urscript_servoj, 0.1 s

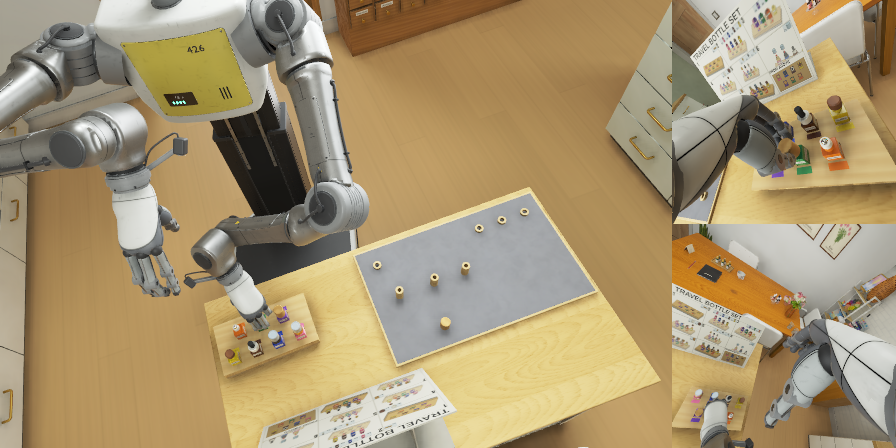R joints 99 42 -65 104 -109 94 -98, 562 9 548, 0 0 -100, 100 0 0, 104, tips 9 -10 133, 25 112 135, 7 113 135, -11 113 131. L joints 64 22 -107 104 33 -95 147, 520 28 98, -1 1 -100, -81 -58 0, 17, tips 16 -33 134, 26 -68 136, 7 -65 135, -11 -43 69. Torso joints 878. Base. Camera 951 365 1253, -51 -9 -86, 5 99 -13
servoj([1.7336, 0.7288, -1.1387, 1.8190, -1.9033, 1.6364, -1.7157]) # right
rq_move(0) # right
set_thumb([0.009, -0.010, 0.133]) # right
set_index([0.025, 0.112, 0.135]) # right
set_middle([0.007, 0.113, 0.135]) # right
set_ring([-0.011, 0.113, 0.131]) # right
servoj([1.1095, 0.3785, -1.8588, 1.8202, 0.5825, -1.6549, 2.5729]) # left
rq_move(212) # left
set_thumb([0.016, -0.033, 0.134]) # left
set_index([0.026, -0.068, 0.136]) # left
set_middle([0.007, -0.065, 0.135]) # left
set_ring([-0.011, -0.043, 0.069]) # left
set_torso([0.878])
set_base([0.000, 0.000, 0.0000])

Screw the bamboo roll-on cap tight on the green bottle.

servoj([1.7345, 0.7284, -1.1384, 1.8173, -1.9025, 1.6367, -1.7168]) # right
servoj([1.1741, 0.4571, -2.0012, 1.8879, 0.3803, -1.4200, 2.3777]) # left
rq_move(250) # left
set_thumb([0.017, -0.045, 0.131]) # left
set_index([0.025, -0.060, 0.133]) # left
set_middle([0.006, -0.060, 0.133]) # left
set_ring([-0.011, -0.043, 0.066]) # left
